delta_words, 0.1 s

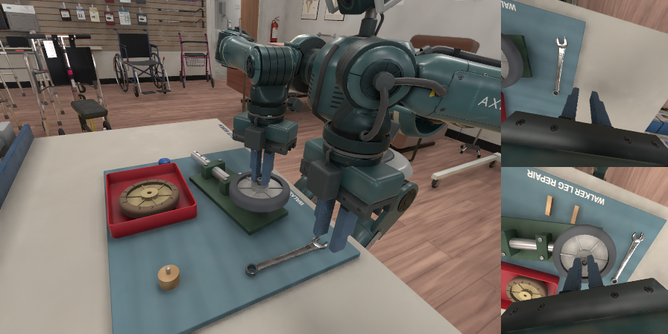R 35 273 453, 0 100 0, 85 0 -53, 12. L 120 248 269, 0 100 0, 46 0 -89, 22. Base. Camera 382, 2 48 87, 100 -5 0

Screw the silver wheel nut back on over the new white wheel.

R down 2 cw 23 close 12 L right 0 B500500500
